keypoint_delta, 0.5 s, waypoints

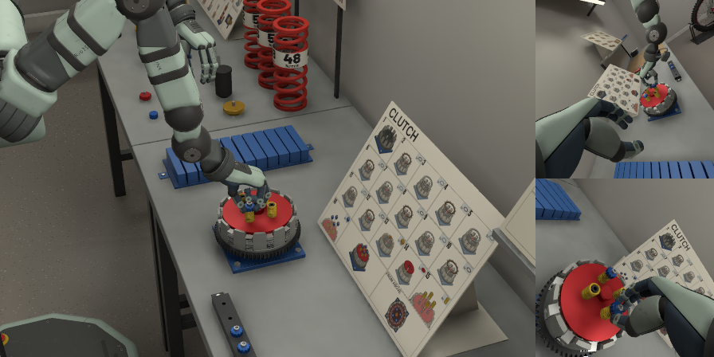R -44 936 1259, 5 100 0, 95 -5 31, 12, tips 12 28 104, 20 54 105, 6 51 105, -8 34 49. L -152 801 1534, 4 97 -26, -76 20 62, 29, tips 13 -18 105, 20 -60 105, 5 -60 106, -8 -34 55. Base. Camera 1054, -1 57 82, 100 1 0

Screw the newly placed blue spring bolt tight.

R499499502512499505491500493t505530485i497482493m498487493r500502498 L500500500503499498496501503t500500500i500500500m500500500r500500499 B500500500
